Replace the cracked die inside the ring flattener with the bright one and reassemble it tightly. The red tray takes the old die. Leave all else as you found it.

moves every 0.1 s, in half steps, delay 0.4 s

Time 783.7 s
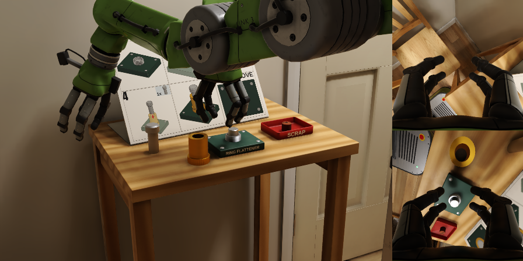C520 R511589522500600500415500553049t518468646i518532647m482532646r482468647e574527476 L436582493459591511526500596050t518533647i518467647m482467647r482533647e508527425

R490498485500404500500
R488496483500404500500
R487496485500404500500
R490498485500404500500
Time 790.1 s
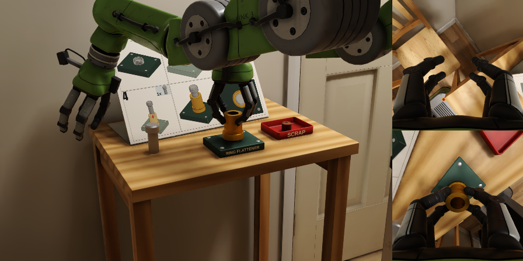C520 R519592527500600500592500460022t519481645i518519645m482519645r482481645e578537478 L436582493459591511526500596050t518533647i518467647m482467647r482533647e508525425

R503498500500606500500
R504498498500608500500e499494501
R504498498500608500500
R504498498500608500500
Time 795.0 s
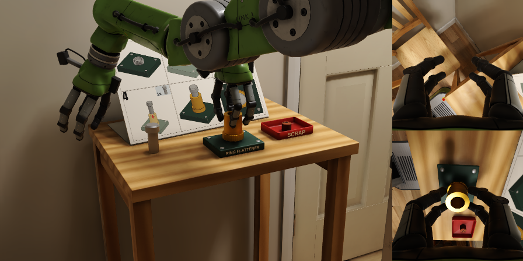C520 R519592528500600500438500579039t518472647i518527647m482527646r482473647e578524477 L436582493459591511526500596050t518533647i518467647m482467647r482533647e508525425

R503498500500390500500
R504498498500390500500
R501498499500392500500
R501498499500390500500
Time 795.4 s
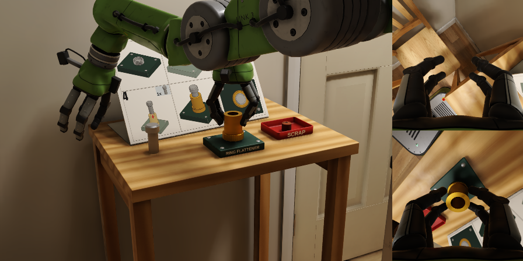C520 R519592528500600500400500507039t518472647i518528647m482527647r482472647e578527478 L436582493459591511526500596050t518533647i518467647m482467647r482533647e508525425

R501498499500390500500
R501500499500390500500
R501498499500390500500
R503498500500390500500
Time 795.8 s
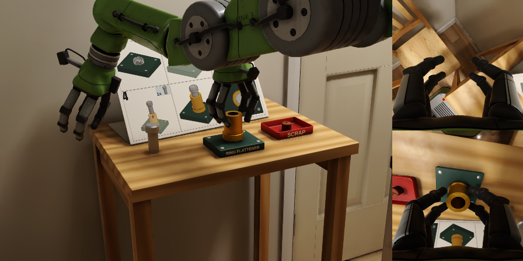C520 R519592528500600500428500431039t518472647i518528647m482527647r482472647e578529478 L436582493459591511526500596050t518533647i518467647m482467647r482533647e508525425

R503498500500390500500
R503498497500392500500
R503498497500390500500
R503500500500390500500
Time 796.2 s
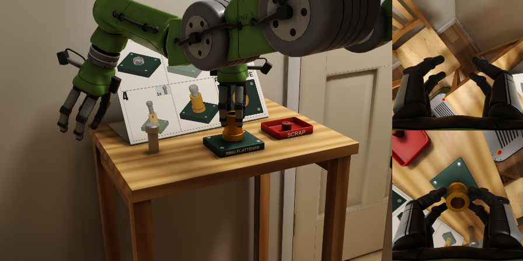C520 R519592528500600500502500400039t518472647i518528647m482527647r482472647e578532478 L436582493459591511526500596050t518533647i518467647m482467647r482533647e508525425

R503500500500392500500
R501498499499398501500
R501498499499436501500
R503498500501478501500
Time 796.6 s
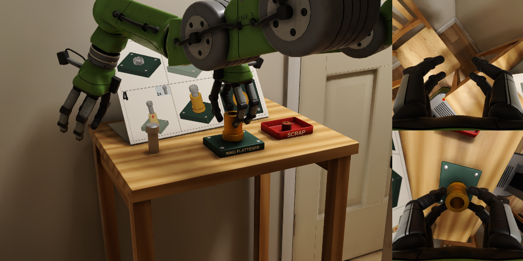C520 R519591528501600500568500427039t518472647i518528647m482527647r482472647e578534478 L436582493459591511526500596050t518533647i518467647m482467647r482533647e508525425

hold
hold
R501498499500504500500t500503500i500497500m500497500r500503500
R501500499500508500500t500505500i500495500m500495500r500505500
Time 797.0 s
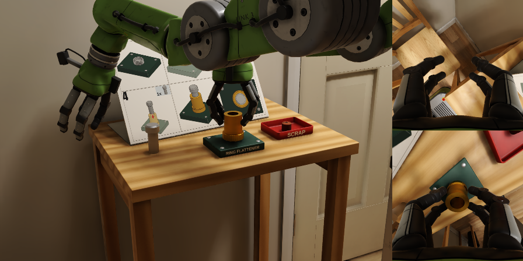C520 R519592528500600500597500478039t518472647i518528647m482527647r482472647e578536478 L436582493459591511526500596050t518533647i518467647m482467647r482533647e508525425

R501498499500512500500t500505500r500505500
R501498499500522500500t500505500i500495500m500495500r500505500
R501498499500556500500t500505500i500495500m500495500r500505500
R504500498500590500500t500501500i500499500m500499500r500501500
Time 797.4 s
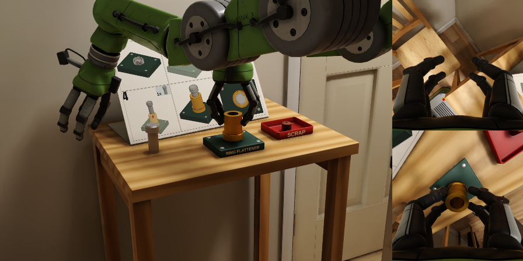C520 R519592528500600500597500475035t518475647i518526647m482526647r482474647e578536478 L436582493459591511526500596050t518533647i518467647m482467647r482533647e508525425

R504500498500606500500t500509496i500487495m500486495r500514495
R504500498500608500500t500518492i500474488m500474488r500526488
R503500500500608500500t500523489i500469485m500468484r500533484
R503498500500608500500t500523490i500470485m500469484r500533484
